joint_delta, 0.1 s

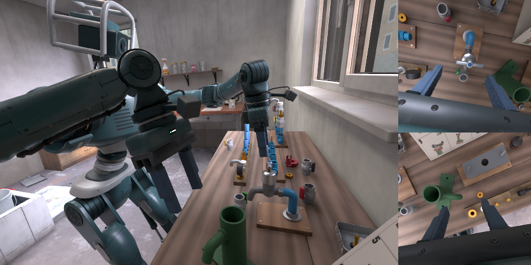R joints 86 64 -68 117 -99 99 59, 449 -295 1038, 30 -5 -95, -16 -99 1, 59. L joints 88 2 -70 58 -109 101 52, 571 -7 1017, 13 0 -99, -3 -100 0, 80. Torso joints 374. Base. Camera 579 -536 1222, -35 89 -28, 94 34 -9

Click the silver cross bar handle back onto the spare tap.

R499501499501499498500500 L501606493697535512540500 T501
